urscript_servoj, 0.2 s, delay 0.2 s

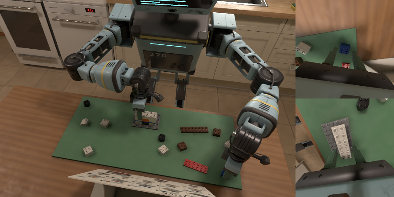R joints 113 27 -80 109 86 -98 -9, 456 -78 81, 0 0 -100, 100 1 0, 47. L joints 119 34 -90 60 -91 88 -86, 655 302 52, 0 0 -100, 93 -38 0, 47. Torso joints 352. Base. Camera 1080 52 843, -68 -11 -72, -17 99 1
servoj([1.9733, 0.4645, -1.3945, 1.9037, 1.4926, -1.7184, -0.1553]) # right
rq_move(147) # right
servoj([2.0729, 0.5914, -1.5748, 1.0534, -1.5860, 1.5323, -1.4942]) # left
rq_move(147) # left
set_torso([0.352])
set_base([0.000, 0.000, 0.0000])

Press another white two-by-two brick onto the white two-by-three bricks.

servoj([1.9920, 0.4615, -1.3766, 1.9020, 1.5171, -1.7381, -0.1521]) # right
set_base([0.000, 0.000, 0.0001])
